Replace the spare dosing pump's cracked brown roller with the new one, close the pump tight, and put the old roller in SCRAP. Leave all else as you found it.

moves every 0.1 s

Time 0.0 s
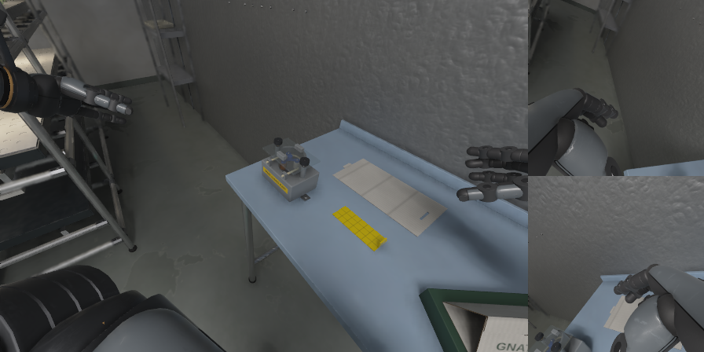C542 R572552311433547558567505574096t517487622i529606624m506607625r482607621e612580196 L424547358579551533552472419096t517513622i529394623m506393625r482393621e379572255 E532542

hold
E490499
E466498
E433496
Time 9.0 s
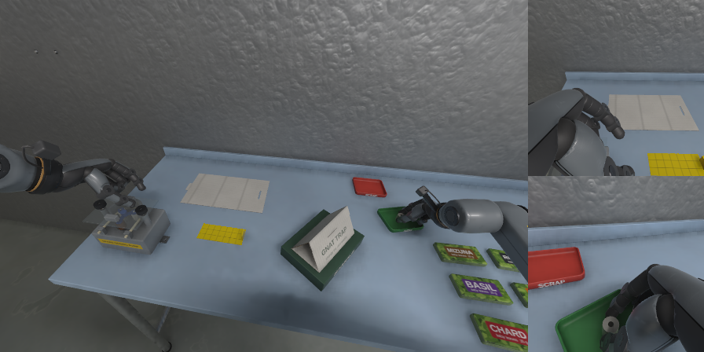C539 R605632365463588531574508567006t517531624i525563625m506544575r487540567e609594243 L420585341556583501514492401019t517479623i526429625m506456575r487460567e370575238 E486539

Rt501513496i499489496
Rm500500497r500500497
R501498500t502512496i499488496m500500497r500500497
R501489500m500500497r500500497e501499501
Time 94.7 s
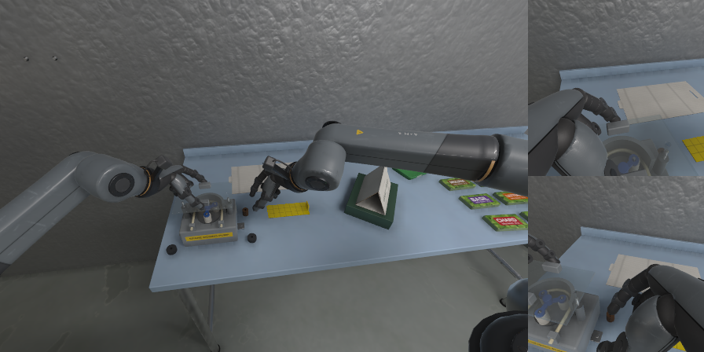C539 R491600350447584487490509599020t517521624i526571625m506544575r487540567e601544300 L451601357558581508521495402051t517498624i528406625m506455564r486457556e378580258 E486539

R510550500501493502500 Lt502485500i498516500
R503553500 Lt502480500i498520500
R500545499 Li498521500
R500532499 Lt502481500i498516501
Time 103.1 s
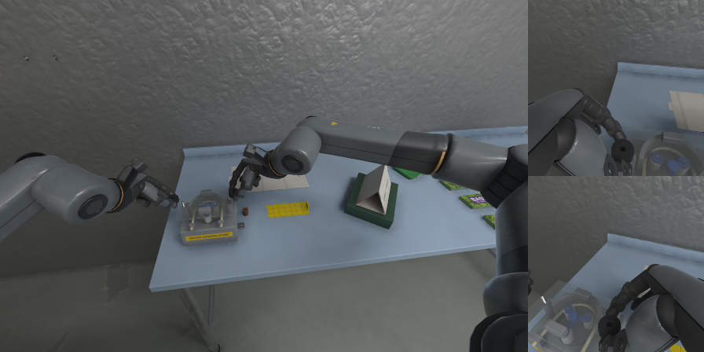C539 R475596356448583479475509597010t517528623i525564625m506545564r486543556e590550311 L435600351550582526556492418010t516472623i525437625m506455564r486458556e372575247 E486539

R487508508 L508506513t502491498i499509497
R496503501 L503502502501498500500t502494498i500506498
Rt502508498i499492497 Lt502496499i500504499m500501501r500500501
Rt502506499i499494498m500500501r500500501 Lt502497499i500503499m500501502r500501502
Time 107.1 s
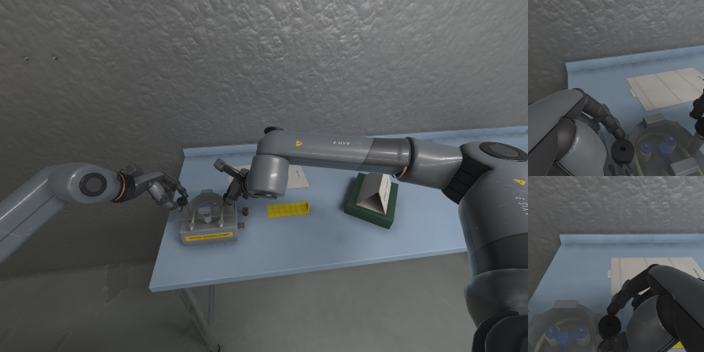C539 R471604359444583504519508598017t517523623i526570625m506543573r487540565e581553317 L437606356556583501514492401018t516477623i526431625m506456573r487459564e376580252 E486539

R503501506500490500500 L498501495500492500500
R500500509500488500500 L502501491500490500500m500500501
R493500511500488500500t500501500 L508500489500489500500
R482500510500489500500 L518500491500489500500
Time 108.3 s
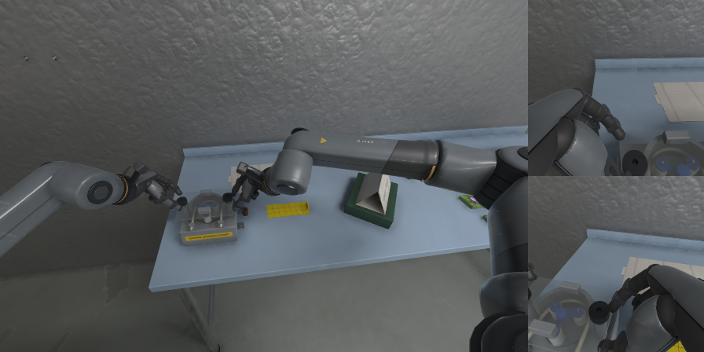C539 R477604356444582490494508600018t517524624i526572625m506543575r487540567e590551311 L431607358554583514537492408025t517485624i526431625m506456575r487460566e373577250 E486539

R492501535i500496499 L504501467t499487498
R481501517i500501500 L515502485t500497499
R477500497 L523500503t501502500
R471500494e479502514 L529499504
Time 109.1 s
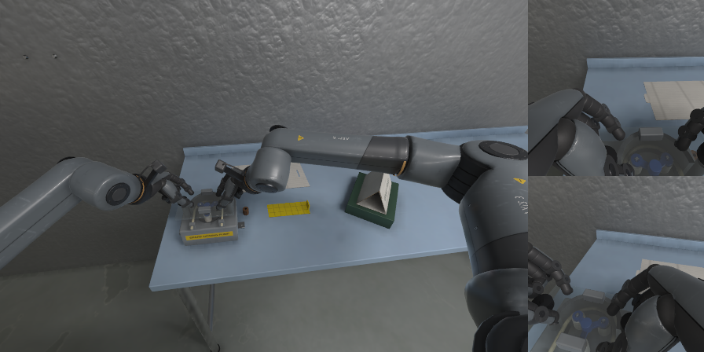C539 R467603354445583490494508599018t518521623i525569625m506543575r487540566e583552317 L442607360555583513537491407018t517478624i525431625m506456575r487460566e378579256 E486539

R528499503t500519496i498482495 L481499497i500499500
R532501505t499496501i501505502m500500501r500500501 L473499497t497493499
R534502508 L474499496t497489499
R522502522499502500500i500494499 L493498478501501500500t498485498
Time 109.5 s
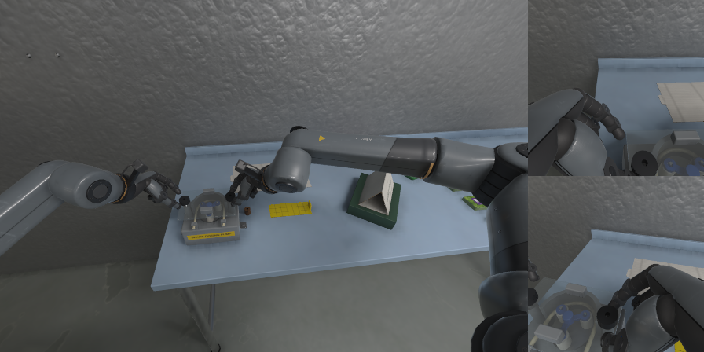C539 R476603356445583490493508599012t518532622i526577626m506543573r487540565e592550311 L433607359555583514537491408025t517484624i526431625m506456575r487460566e375578250 E486539

R501500533t499495501i499494499 L512498466t500494499
R483500516i500498499 L517501483t501500500
R471500497 L517502502500499500500t501503501
R469500495 L526501503i500505500
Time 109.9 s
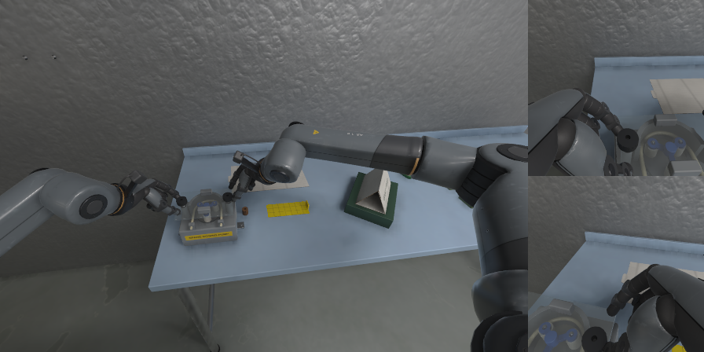C539 R473603364444582490494509599017t513523623i526569625m506543575r487540566e585552315 L435606351554583515537493407018t516475623i526426625m506456575r487460566e372577247 E486539

R471502491t509501501 L527501504i499507499
R483503476501500500500t512509500 L509502523i499509499
R499501467t508510499e509493495 L489501535499500499500i500503500e513506523
R516500484t501503499 L482500517i500499501
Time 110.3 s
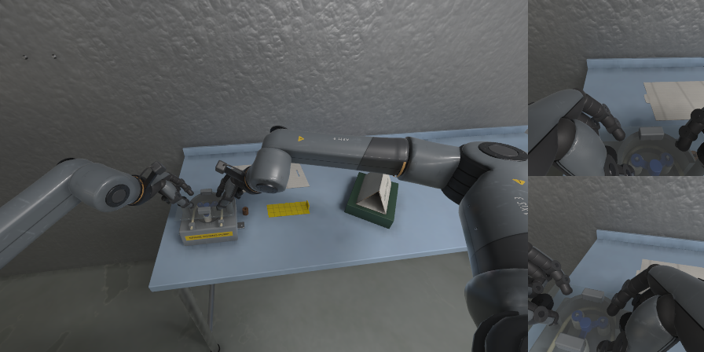C539 R466604356444582489493508599018t518522624i526569625m506543575r487540566e582552317 L442607358554583514537492407017t517478624i525432625m506456575r487460566e377579255 E486539

R527499505t499500500 L480499494i500498500
R530500513 L474499488501500501500t498493499
R527501511 L474500491t497490498
R514500505500501500500i499493499 L485500495t498489498
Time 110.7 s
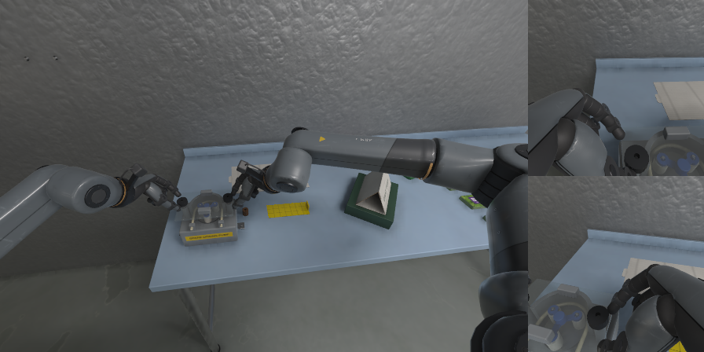C539 R477604358444582490494508599017t518523623i526570625m506543575r487540566e590550312 L431607357554583514537492407020t517479624i526430625m506456575r487460566e373578249 E486539

R504500502i500498500 Lt499495499
Ri500500501 L500500500t501500500
Ri500501500 Lt501502500
R499500500i500501500
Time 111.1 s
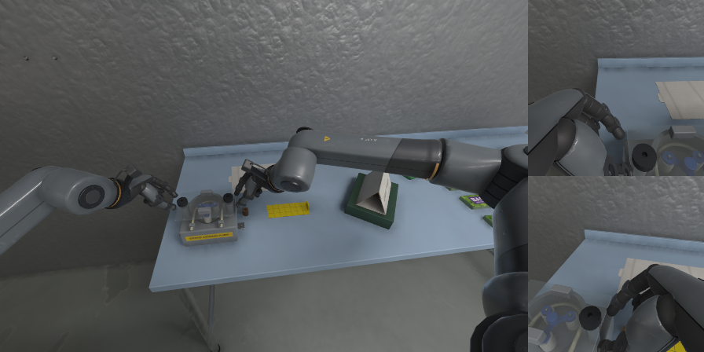C539 R478604358444582490494508600017t517523623i526569625m506543575r487540566e591550311 L430607356555583514537492407016t517475623i526430625m506456575r487460566e373578248 E486539

R499500500 L499500499t500502500
R497500511 L501500489
R493500525500499500500 L506500475500501500500
R486500518 L513500482
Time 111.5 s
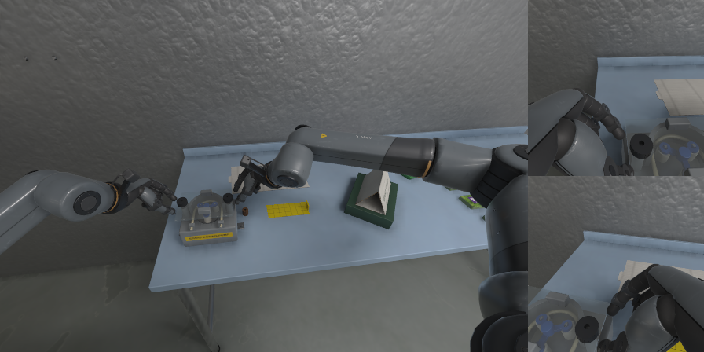C539 R477604362444582490494508600017t517523623i526569625m506543575r487540566e588551313 L431607353555583514536492407017t517477623i526430625m506456575r487460566e372577244 E486539

R480500498500500500500 L520500501
R475500492 L525500507
R469501495 L532500502500500500500t500500501i500503500
R475502483500501501500t510503501 L520501513i499509500
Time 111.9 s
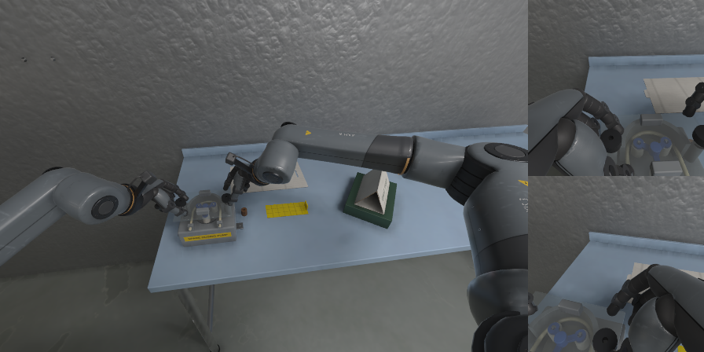C539 R469604363445583489493509599024t507516623i526569625m506543575r487540566e580553317 L439607352554583514536492407021t517477623i526424625m506456575r487460566e373578249 E486539

R490502467t512512501 L496501534i499506500
R507500473t505506500 L483501528499500499500i500501500
R522499497t500501500 L481500504e498501493
R530499505 L476499495
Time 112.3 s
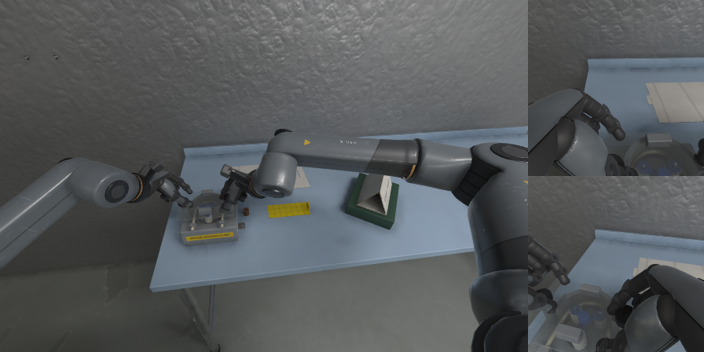C539 R470604354444582490494508600018t519524624i526574626m506543575r487540566e585552315 L439608360555583513536491407023t519483625i525431625m506456575r487460566e376580254 E486539

R531501502 L469499498t497492499
R518501513i499489499 L477500487t497487498
R500501534i499490498 L495500468t498483498
R486501529i500498500 L511501473t500494499
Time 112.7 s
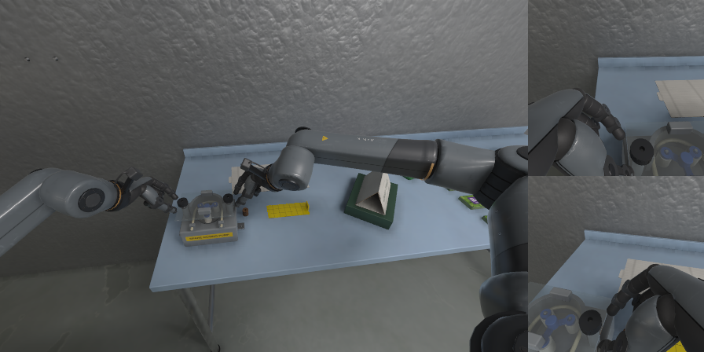C539 R477605360444582490494508600017t517523624i526569625m506543575r487540566e589551313 L431607355554583514537492407018t516477624i526431625m506456575r487460566e372578245 E486539

R479500504i500501500 L520501496t501501500
R475499494e481501512 L526500506
R468501496e476501515 L532500502
R475502484t511504501e486502509 L520501513i499508499
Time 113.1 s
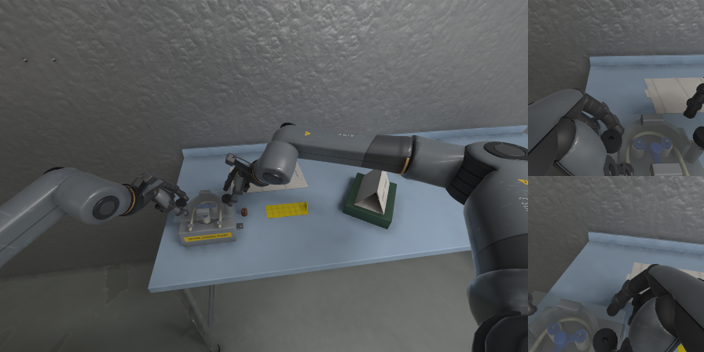C539 R467604363444582489493509599027t508513623i526569625m506543575r487540566e580552318 L441607352554583514537492407018t517476623i526427626m506456575r487460566e373579249 E486539

R490501466t513512500 L497501533i500505499
R508501473t504506500 L484501527i500501500
R522499497t500501500 L481500503
R529499506t497499500 L476499495t498497500i500499500
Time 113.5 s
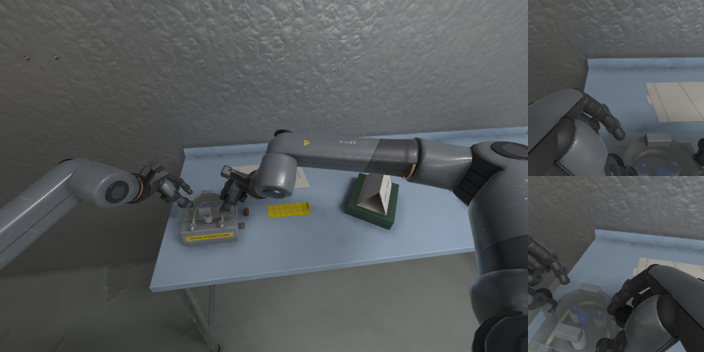C539 R469605353444582490494508600017t519524624i526571625m506543575r487540566e585551315 L440608360555582513536491407021t519481624i526431625m506456575r487460566e377579254 E486539

R531501502t498499500 L469499498t497494499
R519501512i499490499 L477500487t496488499
R500500534i499491499 L495500468t498483498e489496470
R486501529i500498500 L511502473t500493499
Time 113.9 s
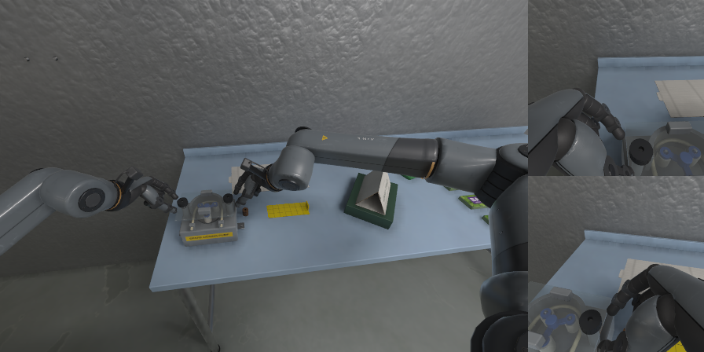C539 R477604362444582490494508600017t517523624i525569625m506543575r487540566e589551313 L432607353554583514537492407017t516476623i526430625m506456575r487460566e372578245 E486539

R479501504i500501500 L520501496t501500500
R475500494 L525500506
R468501496 L532500502t501503501i500500501
R475502485t511504501 L520501513t501496499i499512498m500500499
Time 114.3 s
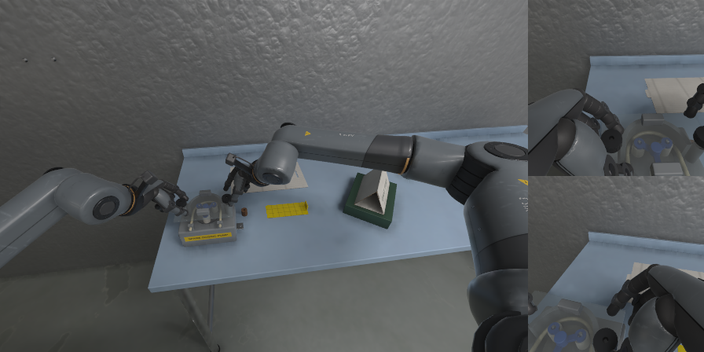C539 R469604363445583489494509599024t506516623i526569625m506543575r487540566e580553317 L439607352554583514537492408019t517476623i526424625m506456575r487460566e373579250 E486539

R490502467t513512501 L497501534t501485497i498518496m500500497r500500498
R507500473t505506500 L483501528t500501500i500501500m500500501r500500501
R522499496t500502500 L480500503m500500501r500500501
R530499505t497499500 L474499495t496505501
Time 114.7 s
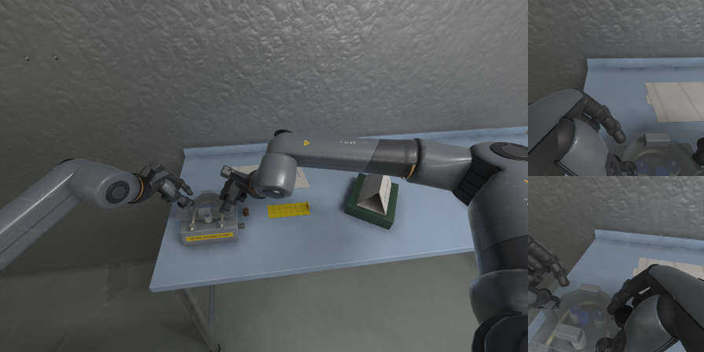C539 R469604353444582490494508600017t520524624i526572625m506543575r487540566e585552315 L440608360555582513536491407014t521476624i525436624m506456574r487460566e377580254 E486539

R530501503 L468499498t494499499
R516501512i499489499 L475500487t494491499i500499500e492498480
R499501534i499491499 L493501467t496486498
R487501529i500498500e482502513 L511502473t500493499
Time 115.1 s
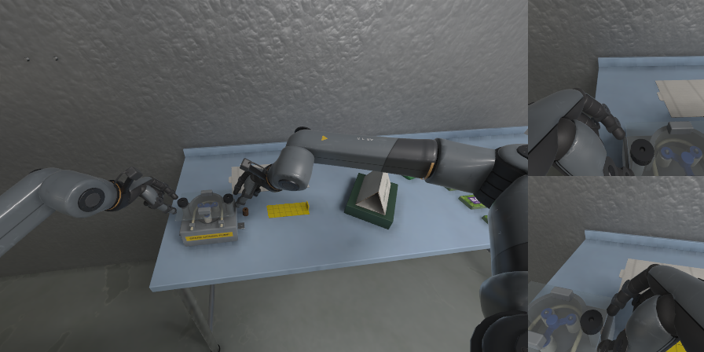C539 R477605362444582490494508600016t517523624i525568625m506543575r487540566e589551313 L431607353554583514537492408019t515479624i526430625m506456575r487460567e372578245 E486539

R480500504i500501500 L521500496t502498500
R475499494 L527500506
R469501496t506501500i500502500 L532501502
R475502484 L519501513i499509499
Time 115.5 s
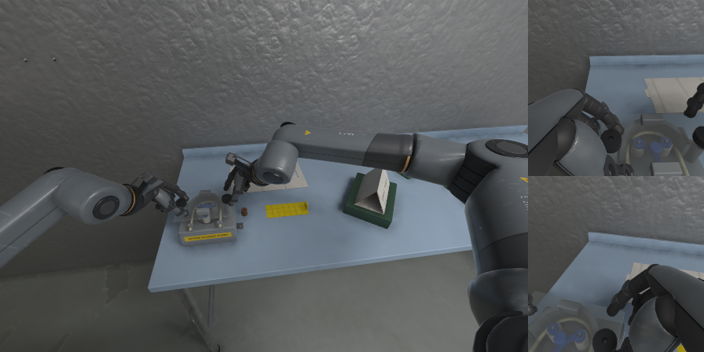C539 R470604363445583490494508599023t506516623i526569625m506543575r487540566e580551317 L439607352554583514537492408020t517477624i526424626m506456575r487460567e373579250 E486539

R488503466t514511500 L496501534
R506501473t506506500 L483501528i500501500
R522500497t501501500 L481500502
R529499511t498500500 L477500489
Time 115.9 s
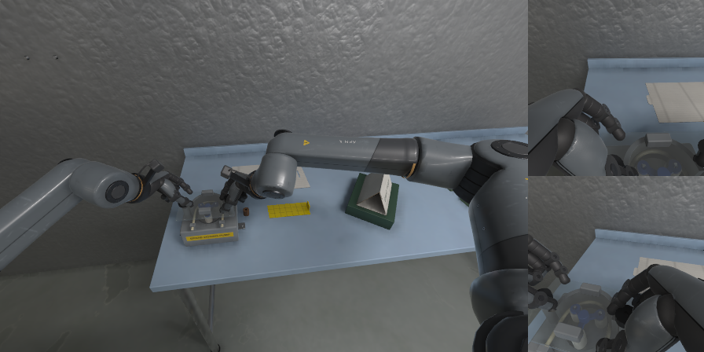C539 R469605353444582490494508600017t519524623i526571625m506543575r487540566e585551315 L440608360555582513536491407021t520481624i525431625m506456575r487460567e377579254 E486539

R530500514 L471500488t496494499i500499500
R521500508t498499500i499492499 L476500492t496490499
L489501497t498490499
Ri500499500 L498501500500501500500t500497500
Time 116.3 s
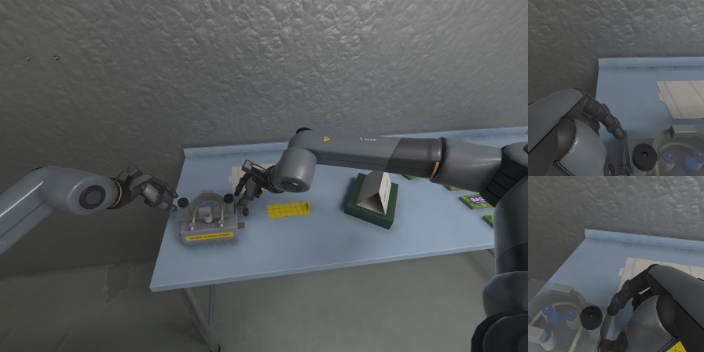C539 R478605358444582490494508600017t517523623i526569625m506543575r487540566e591549311 L431608357555583514537491407016t516476624i526430625m506456575r487460567e373578248 E486539

L500500500t501501500
Ri500501500
hold
hold
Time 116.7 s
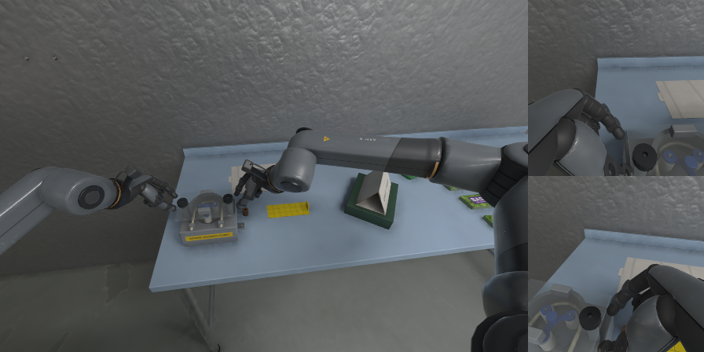C539 R478605358444582490494508600017t517523624i526569625m506543575r487540566e590549311 L430608356554583514536492407017t517477624i526430625m506456575r487460567e373578248 E486539

R495500515500499500500 L503500485e497501488
R491501527 L508501474
R484501514 L515501486
R478500495 L522500504
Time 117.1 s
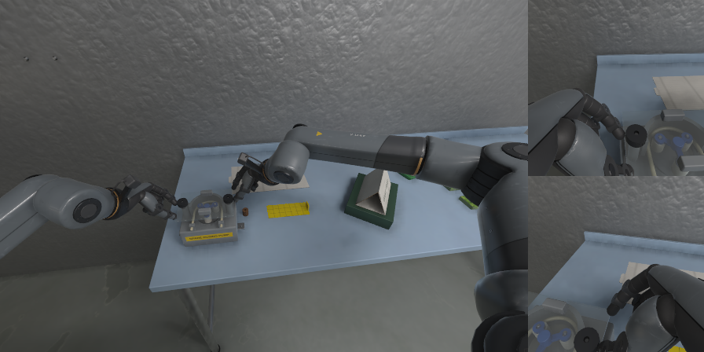C539 R475605365444582489493508599017t517523624i526570625m506543575r487540566e586551314 L432608350554583514536492407017t516477624i526430625m506456575r487460567e372578244 E486539

R473500492 L528501507
R470502493t508499501 L531502504i500505499
R478504477500501501500t512503502 L514502519i499510499
R489505461t515508502 L490501535500499499500
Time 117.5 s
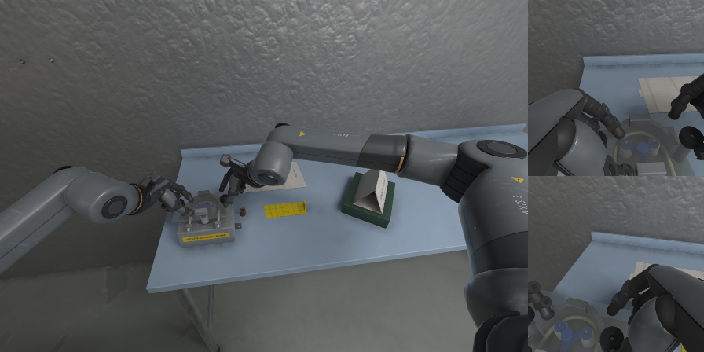C539 R465604359444582489493509599021t512519623i526570625m506543575r487540566e578552318 L442608355554583514536492407018t517477624i526430625m506456575r487460567e374580253 E486539

R506502478t507505500 L476501522i500501500
R523500502t502501500 L477501499i500499500
R532500506 L476500496i500498500
R532501506t498499500 L473500498500501501500t496490498i500498500
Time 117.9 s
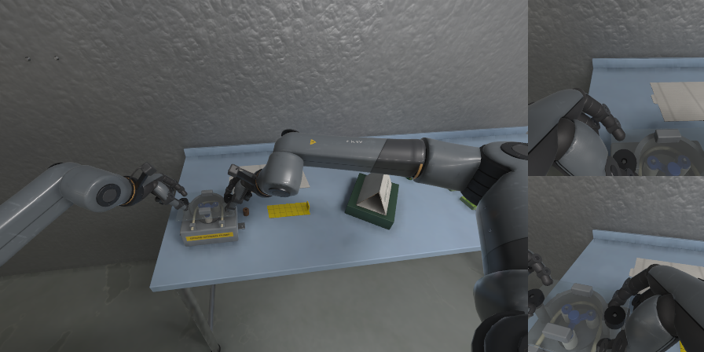C539 R473605355444582490494508600021t519524624i526579626m506543575r487540566e587550313 L435608359555582514537491408028t519488625i525432625m506456575r487460567e375579252 E486539

R516501520i499488499 L484501483t497485498i500498500
R498500536i499493499e489501508 L501501467t498485498e490497472
R484500521i500499500 L515501479t500497500
R479500497 L521500501t501502500
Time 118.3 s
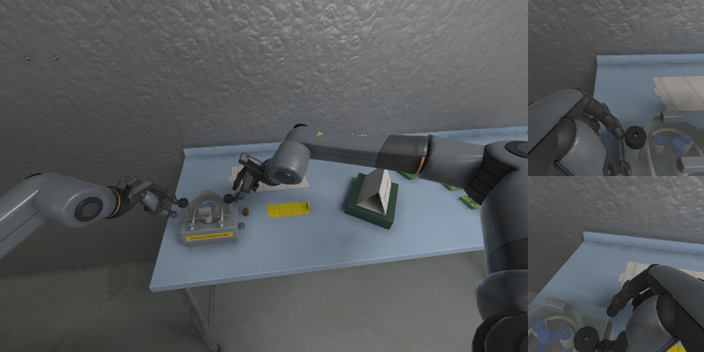C539 R475605364444582490494508599016t516523623i525568625m506543575r487540566e586550314 L434607350554583514536492407012t515471622i526430625m506456575r487460567e372578244 E486539

R483500486 L527502505t502506501i500501500
R486502483t507497501 L533503504t503506501
R488502486t509494502 L520502519500501499500t501504502i499509500
Rt509490503 L496501534t501503501i500506499
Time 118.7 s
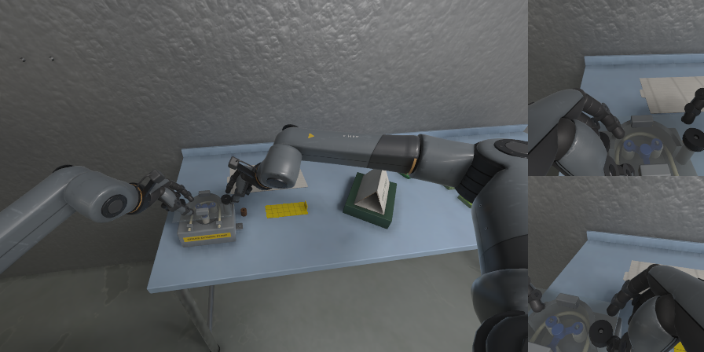C539 R471605360444582490494508600008t511532621i526569625m506543575r487540566e582550315 L442607355554583514537491407019t518478623i526430625m506456575r487460567e374580252 E486539

R487501493t510487504 L479501520i500502500
R487501494t511485504 L473501496t500499500i500499500
Rt513485504 L479501484
R487502492500498500500t515485503 L484501483500498500500t494498499
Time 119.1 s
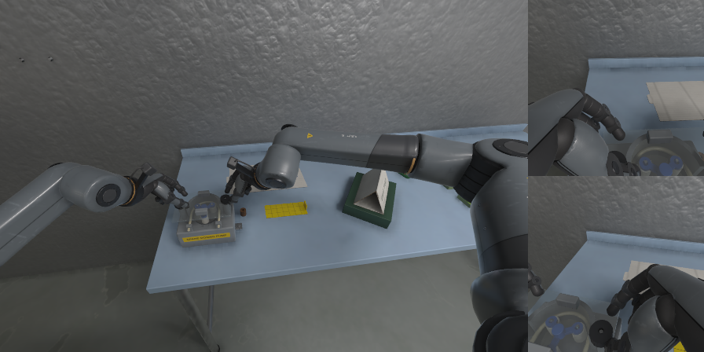C539 R470604360444583490494508600011t512528622i526569625m506543575r487540566e582550315 L435608357554583514537491407021t522481625i526431625m506456575r487460567e373579251 E486539

R488502492500492500500t515485503 L489501488500493500500t494496499
R489502493499487501500t516484503 L497501494500487500500t496496499
R494503497499485500500t513489501 L503501497500484500500e502504503
R504500503500486500500t496504499 L506501499501485500500t497498500
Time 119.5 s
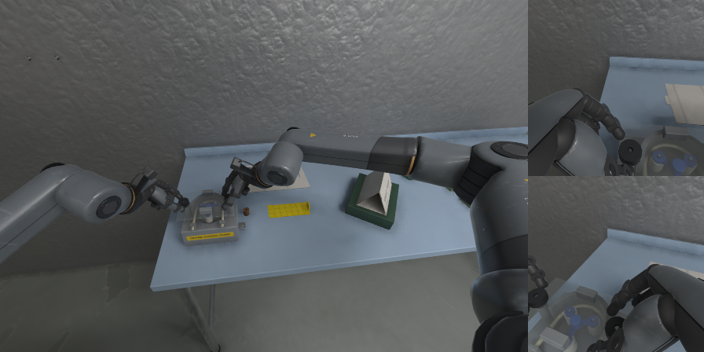C539 R470605359448583480477509597026t527514625i526569625m506543575r487540566e585551316 L436607355552583523552491415018t517477624i526430625m506456575r487460567e375579250 E486539

R508500503500492501500t491508499 L507501501500491500500
R507500502t491508499 L507502502
R503500501t495505499
Rt498504499i500497500 Lt502500500i500503500
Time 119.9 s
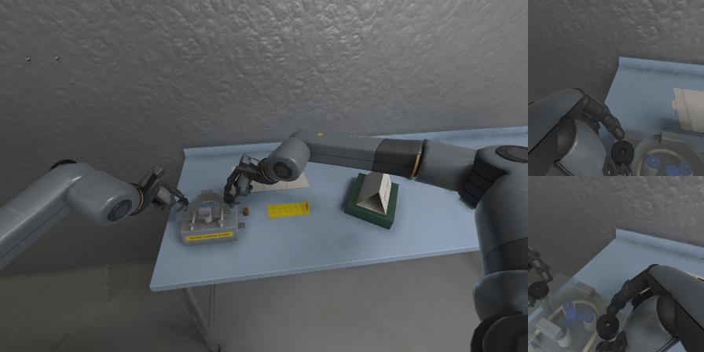C539 R472605359448582476470508595019t518521624i526569625m506543575r487540566e586552314 L437607355550583527558491419016t515476623i526430625m506456575r487460567e375579252 E486539

Rt499505500i499494500 Li500505500
R499500501 L501502500
Rt500504500 Lt501499500i500501500
R499501500 L500502500t501489498i499509497m500500499r500500498
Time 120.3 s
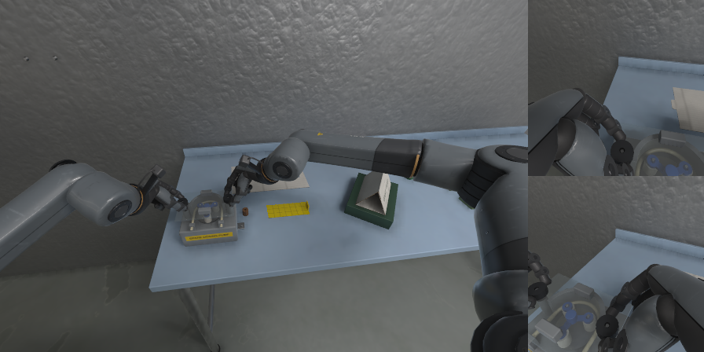C539 R472605359448582476470509595012t517526624i525565625m506543575r487540566e586552314 L437607355550583527558491419014t516476623i525435625m506456575r487460567e375579251 E486539

R499501499501499500500t500507498i499491497m500500499r500500499 L499502500t503474492i498522491m500500497r500500497
Rt501515496i499483494m500500497r500500497 Lt504461484i497534482
R499501500500500500500t502522493i498476490 Lt505460482i497535480m500500497r500500497
Rm500500497r500500497 Lt505460481i497535480m500500497r500500497
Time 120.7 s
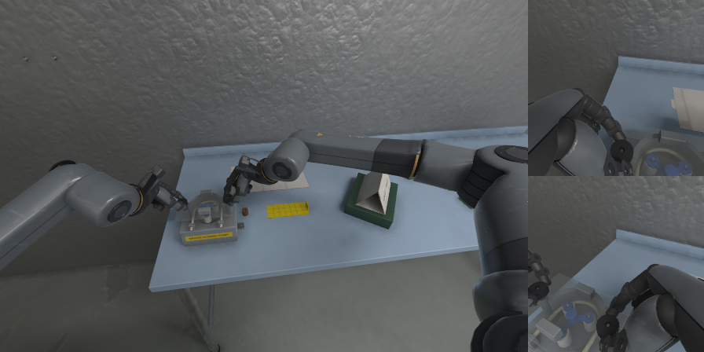C539 R471605359448582477470508595009t517528623i525563625m506544572r487541564e586552314 L437607355550583527558491419009t517473623i525438624m506456572r487460564e375579251 E486539

Rm500500497r500500497 Lt505461482i497534481m500500497r500500497
Ri498478491m500500497 Lt504464485i497531484m500500497r500500497
Rt502519494i498479492m500500497r500500497 Lt504468487i498528486m500500497r500500497
Rt502517495m500500497r500500497 Lt503471490i498525489m500500497
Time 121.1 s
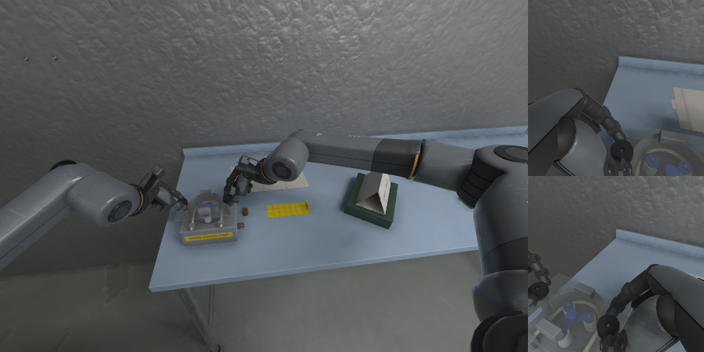C539 R471605359448582477470508595008t517529623i525563625m506544569r487541561e586552315 L437607355550583527559491419009t517472623i525438624m506456568r487460560e375579251 E486539

R500501500500501500500t502516495i499481493m500500497 L499501501501502501500t502476492i498521492m500500497r500499497
R500501499500507500500t502515496i499482494m500500497r500501497 L499501501500508501500t502478493i498519493m500500497
R500501498500513500500t502514496i499483494m500500497 L499502502500514500500t502480494i499517494
R500501497500515500500t502513496m500501498 L498502502500517500500t502481495i499516494m500499498r500499499
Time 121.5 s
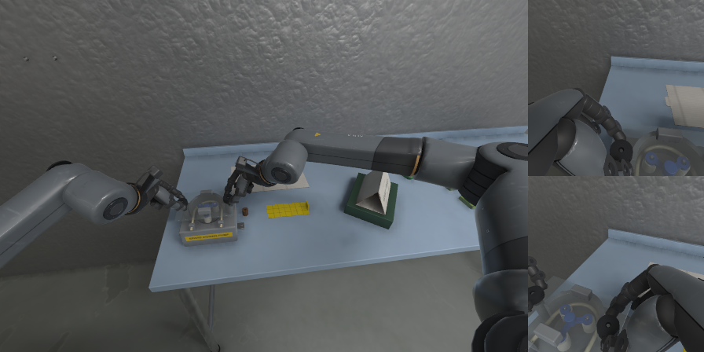C539 R471605359447582480477508597008t516529623i525564625m506544566r487541558e585551315 L437607355551583523553491415010t517473623i525437624m506456565r487459557e374579250 E486539

R500501497500516500500t503511497i499485495m500501498r500501499 L498502502500517500500t501482495
R500501498500516500500t504509498i499485495 L499501502500517500500t500480494i499517494r500498499
R500501498500517500500r500501499e492497505 L499501502500518500500
R499501498500517499500 L498501502500518500500t499476492i498520492
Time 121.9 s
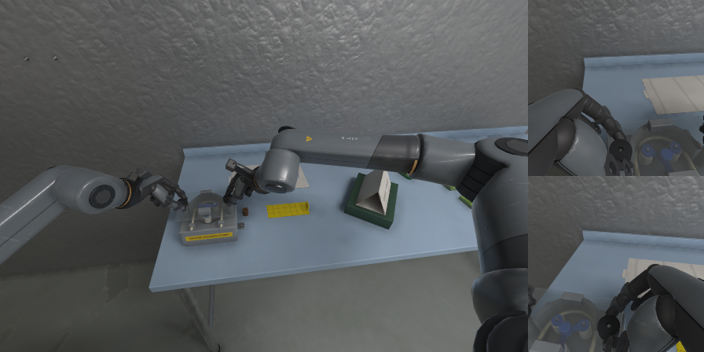C539 R471605359443582495504509600008t514530622i525564625m506545563r486542557e583549316 L437608356556583508527491404010t519473624i525438624m506455563r486457556e374579251 E486539

R499501498500516499500 L498500502501516500500t499475491i498521491
R499501498501510500500 L498500501501510500500
R498501499t507508499 Lt499474491
R497501499500501500500 Li498522491
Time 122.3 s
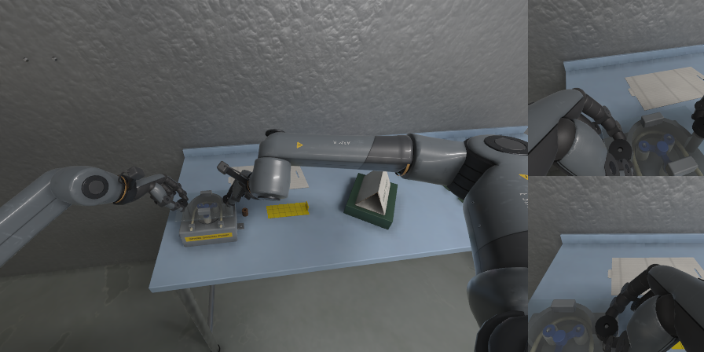C539 R472605359443582504519508598008t514530622i525563625m506545563r486543556e581550317 L437608356556583501513492401010t519473623i525438624m506455563r486457556e375580252 E486539

Lt499473491
R497501499i499487495 Lt499474491i498521491
R499500500t506508498i499489496 Lt499475491i498520492
hold
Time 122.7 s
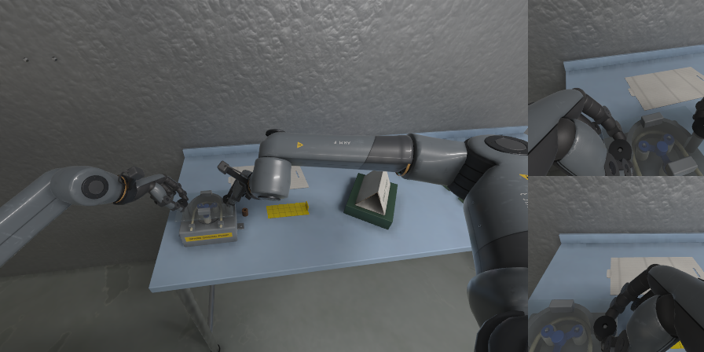C539 R472605359444582504519508598008t515529623i525562625m506545563r486543556e581550317 L437608356557582501514492401010t518473623i525438624m506455563r486457556e375580252 E486539

hold
hold
R499500500
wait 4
Rt502504500i499495499 Lt498477492i498519492
Rt500499500i500501500 Li499518493
Lt498478493
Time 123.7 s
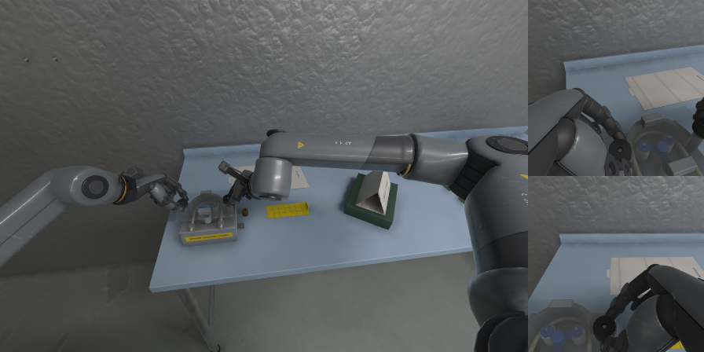C539 R473605359443582504519508598010t515528623i525563625m506545563r486543556e581550317 L437608356557582501513492401010t518473623i525438624m506455563r486457556e375580252 E486539

Rt500498500i500502500
Rt501498500i500502500 L498501501t498479493i499517494
Rt501496500i500503500
Rt501496500
Rt500498500i500503500m500500501r500500501
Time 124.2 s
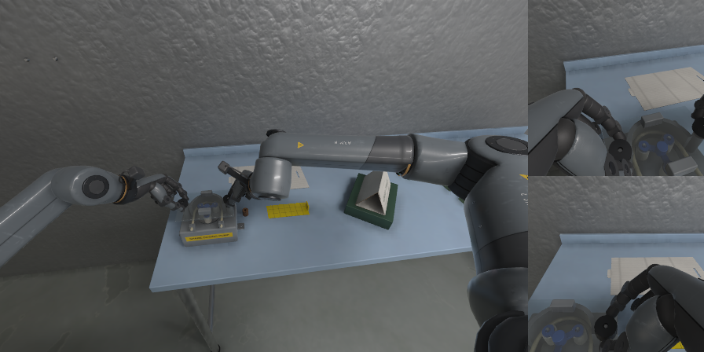C539 R472605359443582504519508598015t516524623i525566625m506545563r486543556e581550317 L437608356557582501513492401010t518473623i525438624m506455563r486457556e375581252 E486539

Ri500503500m500499505r500499505 Lt498480493i499516494
Rt501500500m500500506r500499506
R498501500500498500500i500502500m500500506r500499505
R496501500500495500500m500500506r500499505
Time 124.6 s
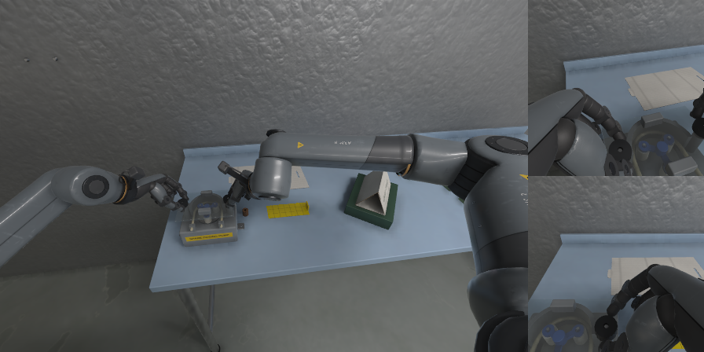C539 R472605359443582504519508598017t516523623i525569625m506544568r487542561e581550317 L437608356557582501513492401010t518473623i525438624m506455563r486457556e375580252 E486539

R497501500500491500500t500500501m500500505r500499505 Lt498477492i499518493
R498501502500486500500m500500504 Lt498476492i499519493
R499500503500484500500 Lt498475491i499520492
R499500503500483500500 Lt498475492
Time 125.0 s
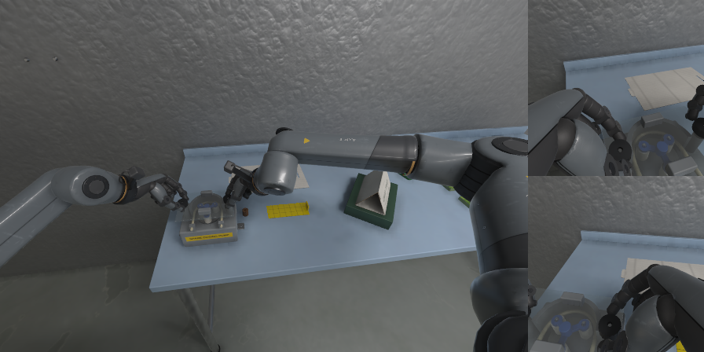C539 R471605359444582493499508600017t517523624i526570625m506544574r487541566e584550316 L437608356557582501513492401010t517473623i525438624m506455563r486457556e375581252 E486539

R499501503500483500500
R500501503500483500500
R500501502500486500500 Lt498477492i499519493
R499501502500490500500t499500499 Lt498478493i499518494
